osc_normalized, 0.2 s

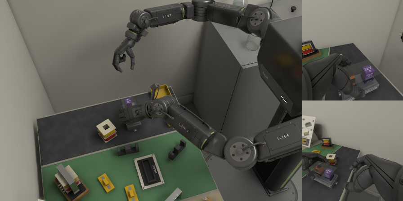R 569 -342 149, 1 56 -83, 100 -3 0, 34, tips 13 16 105, 20 62 105, 5 63 105, -8 34 56, -18 33 50. L 599 -189 70, -2 -60 -80, -100 3 0, 68, tips 13 1 104, 18 -80 105, 3 -80 105, -10 -80 102, -23 -81 89. Base. Camera 750 526 1048, -19 -59 -78, -95 32 -1

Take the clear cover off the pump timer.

[-0.004, -0.002, -0.001, 0.000, 0.000, 0.000, 0.16, 0.000, 0.000, 0.000, 0.000, 0.000, 0.000, 0.000, 0.000, 0.000, 0.000, 0.000, 0.000, 0.000, 0.000, 0.000, 0.000, 0.000, 0.000, 0.000, 0.000, 0.000, -0.68, 0.000, 0.000, 0.000, 0.000, 0.000, 0.000, 0.000, 0.000, 0.000, 0.000, 0.000, 0.000, 0.000, 0.000, 0.000, 0.000, 0.000, 0.000]
